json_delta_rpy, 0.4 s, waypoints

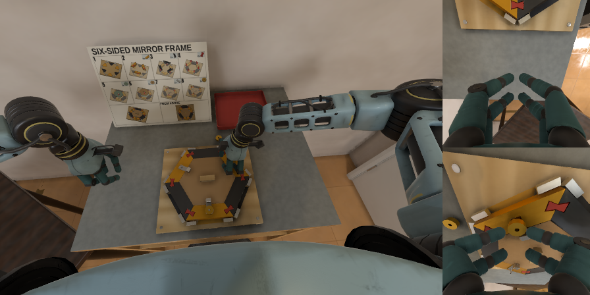R 393 -48 47, -2 26 -96, -99 -11 -1, 27, tips 18 -22 109, 19 21 109, -19 21 108, -19 -21 109. L 341 290 140, 0 0 -100, -100 -1 0, 7, tips 19 12 131, 19 -11 131, -19 -12 131, -19 11 131. Base. Head -5 58. Camera 122 -5 587, 53 -5 -85, -9 -100 0

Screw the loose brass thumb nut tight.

{"right": {"position": {"x": -7.5, "y": -2.4, "z": -2.0}, "rotation": {"roll": -6.2, "pitch": -0.1, "yaw": 18.9}, "grip": 0.23, "thumb": {"thumb_x": 0.0, "thumb_y": 0.8, "thumb_z": 0.3}, "index": {"index_x": 0.0, "index_y": 0.4, "index_z": 0.8}, "middle": {"middle_x": 0.0, "middle_y": 0.4, "middle_z": 0.8}, "ring": {"ring_x": 0.0, "ring_y": -0.7, "ring_z": 0.9}}, "left": {"position": {"x": -0.2, "y": 0.6, "z": -0.2}, "rotation": {"roll": -0.1, "pitch": 0.0, "yaw": 0.0}, "grip": 0.07, "index": {"index_x": 0.0, "index_y": -0.4, "index_z": 0.1}, "middle": {"middle_x": 0.0, "middle_y": -0.4, "middle_z": 0.1}, "ring": {"ring_x": 0.0, "ring_y": 0.4, "ring_z": 0.1}}, "base": {"forward": 0.0, "left": 0.1, "turn_left": 0.0}}
